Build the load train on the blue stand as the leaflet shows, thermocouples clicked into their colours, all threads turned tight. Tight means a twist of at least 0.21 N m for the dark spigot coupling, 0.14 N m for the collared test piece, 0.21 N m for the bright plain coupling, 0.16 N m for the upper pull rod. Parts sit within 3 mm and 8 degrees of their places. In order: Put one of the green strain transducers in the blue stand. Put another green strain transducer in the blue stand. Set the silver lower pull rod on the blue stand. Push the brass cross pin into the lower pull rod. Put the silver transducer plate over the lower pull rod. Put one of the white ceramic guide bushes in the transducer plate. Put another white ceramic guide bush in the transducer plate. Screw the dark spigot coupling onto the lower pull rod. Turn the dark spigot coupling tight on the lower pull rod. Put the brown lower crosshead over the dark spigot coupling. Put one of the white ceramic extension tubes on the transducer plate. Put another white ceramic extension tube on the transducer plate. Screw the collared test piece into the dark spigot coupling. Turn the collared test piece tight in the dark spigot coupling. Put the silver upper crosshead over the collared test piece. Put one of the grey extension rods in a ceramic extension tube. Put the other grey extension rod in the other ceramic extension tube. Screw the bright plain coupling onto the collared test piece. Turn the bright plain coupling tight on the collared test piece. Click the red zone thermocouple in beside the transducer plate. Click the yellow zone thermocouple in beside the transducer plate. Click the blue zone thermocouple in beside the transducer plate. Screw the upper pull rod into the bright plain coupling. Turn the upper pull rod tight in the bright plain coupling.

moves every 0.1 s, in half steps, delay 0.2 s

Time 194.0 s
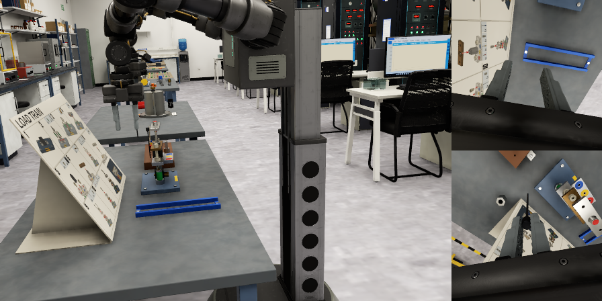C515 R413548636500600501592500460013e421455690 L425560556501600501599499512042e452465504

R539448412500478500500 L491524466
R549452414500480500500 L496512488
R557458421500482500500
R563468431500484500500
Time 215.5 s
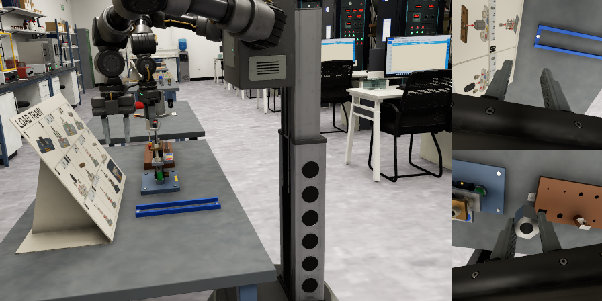C515 R424574646500600500447500585030e417468694 L422566539500600500599500512042e457468497

R531452449500406497500e516454449
R526454443500406500500e517456445
R523456436500404500500e518462439
R517458425500406500500e520466435
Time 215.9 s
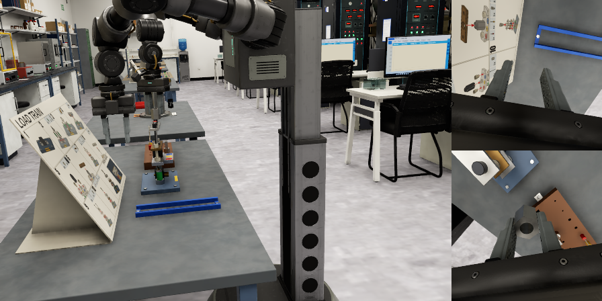C515 R431563638500600500405500532030e419457685 L422566539500600500599500512042e457468497

R512466419499408498500e522470431
R505478414499412498500
R501492415498420501500
R497512433498436501500
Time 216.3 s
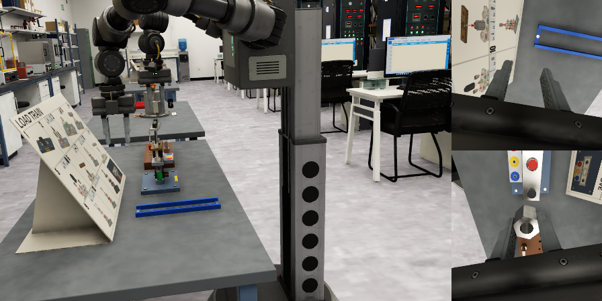C515 R436553621500600501410501457030e424450671 L422566539500600500599500512042e457468497

R497524458498454501500
R498520481500476500500
hold
hold
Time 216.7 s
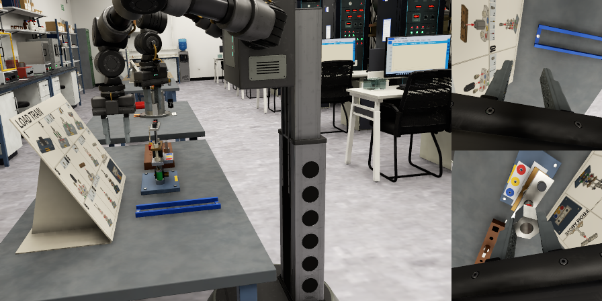C515 R436555607500600500439500421030e426451658 L422566539500600500599500512042e457468497

hold
hold
R501508502
R501516504498500501500
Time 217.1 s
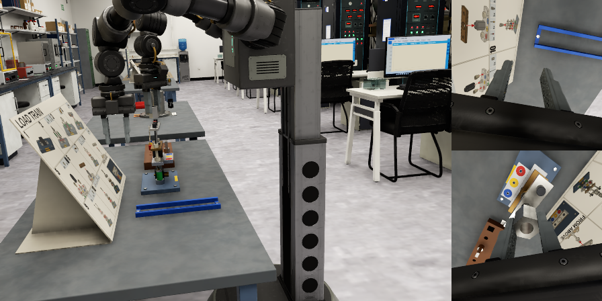C515 R436556606500600500442500418030e426452657 L422566540500600500599500512042e457468497

R503520503
R501516502
R500514500
R500510500
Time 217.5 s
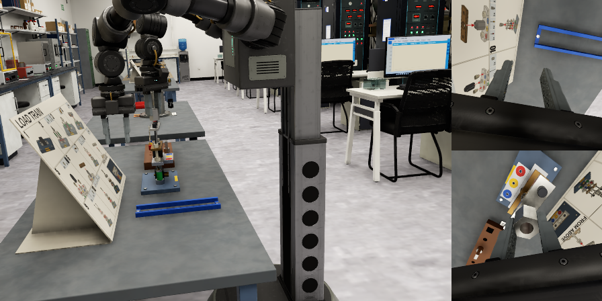C515 R436558607500600500442500418030e425454657 L422566539500600500599500512042e457468497

R500506500
hold
hold
R500502500499550498500
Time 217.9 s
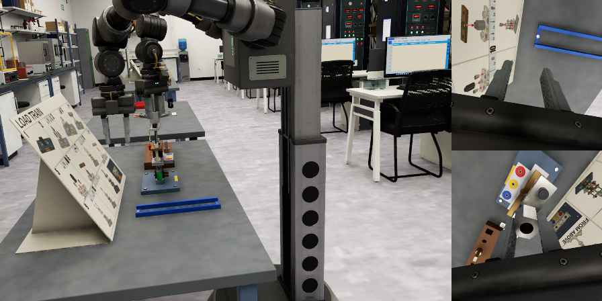C515 R436561607500600500442500418030e425456656 L422566539500600500599500512042e457468497

R500500500499600498500
R500500500499624498500e491518508
R500500500500624500500
R502500499500624500500
